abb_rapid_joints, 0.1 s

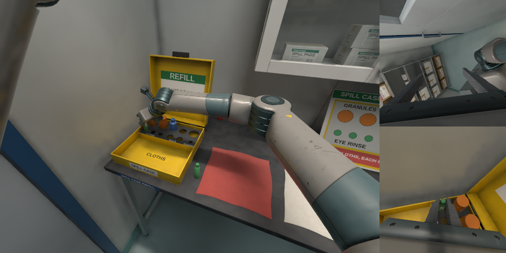R joints 89 4 -92 75 -114 47 35, 771 201 84, 49 52 -70, 72 -69 0, 20. L joints 128 -5 5 91 10 99 74, 48 292 666, -63 24 -73, 63 -39 -67, 128. Torso joints 573. Base. Head -2 36. Camera 143 -2 513, 81 -3 -59, -4 -100 0
T_ROB_R: MoveAbsJ [89.4,4.4,-92.3,75.3,-114.0,47.3,34.5], vmax, fine, tool0;
T_ROB_R: g_MoveTo 20.0;
T_ROB_L: MoveAbsJ [127.6,-5.2,4.6,91.3,10.0,99.5,73.6], vmax, fine, tool0;
T_ROB_L: g_MoveTo 128.0;
Set_torso [572.7];
Set_base [0.0,0.0,0.0];
Set_head [-2.1,36.0];

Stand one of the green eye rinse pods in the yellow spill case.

T_ROB_R: MoveAbsJ [88.9,4.4,-92.6,75.3,-114.7,46.9,34.8], vmax, fine, tool0;
T_ROB_R: g_MoveTo 16.3;
Set_base [-0.1,0.1,0.0];
